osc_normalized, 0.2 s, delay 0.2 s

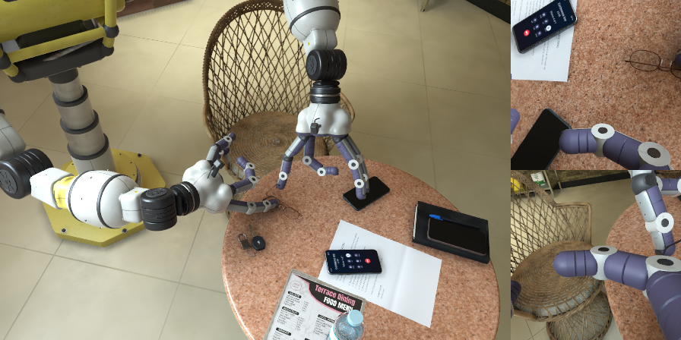R 783 309 65, -16 94 -31, 98 11 -16, 64, tips 29 -117 234, 29 -27 191, -29 116 235, -29 -116 235. L 951 446 84, 50 -28 -82, -78 -55 -29, 202, tips 29 117 235, 29 -117 235, -29 -117 235, -29 -27 191. Camera 1433 -190 1021, -51 41 -76, 57 82 5

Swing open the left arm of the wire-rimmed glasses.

[0.000, 0.000, 0.000, 0.000, 0.000, 0.000, 0.36, 0.000, 0.000, 0.000, 0.000, 0.000, 0.000, 0.000, 0.000, 0.000, 0.000, 0.000, 0.000, 0.017, -0.007, -0.098, 0.000, 0.000, 0.000, -1.00, 0.000, 0.000, 0.000, 0.000, 0.000, 0.000, 0.000, 0.000, 0.000, 0.000, 0.000, 0.000]
